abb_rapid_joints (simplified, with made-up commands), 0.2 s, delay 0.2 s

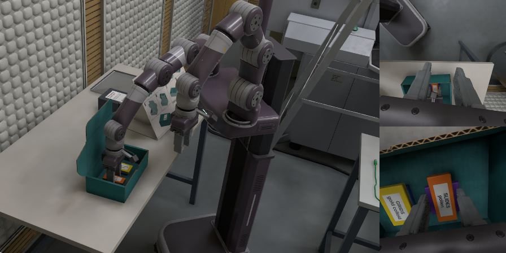R joints -33 79 12 42 0 46 68, 510 102 28, 0 0 -100, 58 81 0, 47. L joints 24 -4 29 113 0 43 -73, 328 309 312, -1 0 -100, 76 65 -1, 40. Torso joints 860. Base. Camera 757 1329 1125, -33 -76 -55, -94 33 11
T_ROB_R: MoveAbsJ [-32.9,79.4,12.2,41.9,-0.1,46.4,68.5], v10, fine, tool0;
T_ROB_R: g_MoveTo 47.3;
T_ROB_L: MoveAbsJ [23.9,-4.3,28.7,113.0,-0.2,43.2,-73.1], v10, fine, tool0;
T_ROB_L: g_MoveTo 39.9;
Set_torso [860.2];
Set_base [0.0,0.0,0.0];

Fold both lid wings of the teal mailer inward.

T_ROB_R: MoveAbsJ [-33.3,72.4,14.0,46.8,-0.1,46.7,69.0], v200, fine, tool0;
T_ROB_L: MoveAbsJ [24.0,-4.4,28.7,113.1,-0.2,43.2,-73.2], v10, fine, tool0;
Set_base [0.0,0.2,0.0];
